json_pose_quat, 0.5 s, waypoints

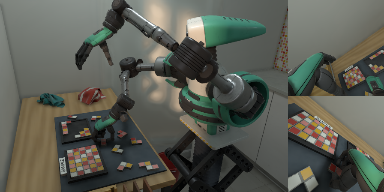R 464 -144 16, 1 -1 -100, 98 -19 1, 13, tips 17 27 107, 17 67 108, 6 43 74, -10 40 66, -22 39 59. L 489 -87 407, 0 0 -100, -100 0 0, 96, tips 15 12 123, 21 -106 124, 4 -106 125, -13 -107 122, -28 -104 102. Base. Camera 652 770 648, -36 -85 -39, -92 38 2
{"right": {"position": [0.464, -0.144, 0.016], "rotation": [0.008, 0.770, 0.638, -0.002], "gripper": 0.013, "thumb": [0.017, 0.027, 0.107], "index": [0.017, 0.067, 0.108], "middle": [0.006, 0.043, 0.074], "ring": [-0.010, 0.040, 0.066], "little": [-0.022, 0.039, 0.059]}, "left": {"position": [0.489, -0.087, 0.407], "rotation": [0.001, 0.708, -0.707, -0.001], "gripper": 0.096, "thumb": [0.015, 0.012, 0.123], "index": [0.021, -0.106, 0.124], "middle": [0.004, -0.106, 0.125], "ring": [-0.013, -0.107, 0.122], "little": [-0.028, -0.104, 0.102]}, "base": [0.000, 0.000, 0.000]}

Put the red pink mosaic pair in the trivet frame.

{"right": {"position": [0.463, -0.144, 0.014], "gripper": 0.010, "thumb": [0.018, 0.027, 0.106], "index": [0.018, 0.062, 0.107], "ring": [-0.010, 0.040, 0.065], "little": [-0.022, 0.039, 0.060]}}
